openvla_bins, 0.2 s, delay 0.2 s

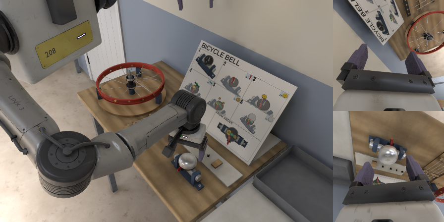R 64 120 782, 5 76 65, -92 -22 32, 80. L 102 -372 895, 11 84 54, -98 2 17, 94. Base. Camera 1539, -1 -76 -65

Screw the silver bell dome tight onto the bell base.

112 113 116 128 143 110 218 128 128 128 128 128 128 255 128 128 128
